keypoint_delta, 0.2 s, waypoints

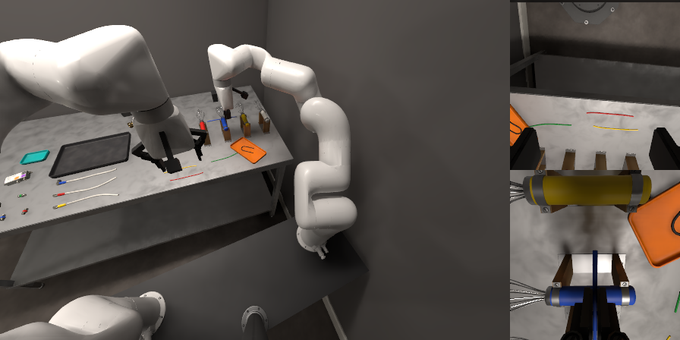R -136 509 717, 0 100 0, 29 0 -96, 3. L -202 356 297, 0 100 0, -92 0 -39, 89. Camera 647, 0 81 59, 100 0 0

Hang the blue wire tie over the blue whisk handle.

R504500506503500496501500504 L500500500
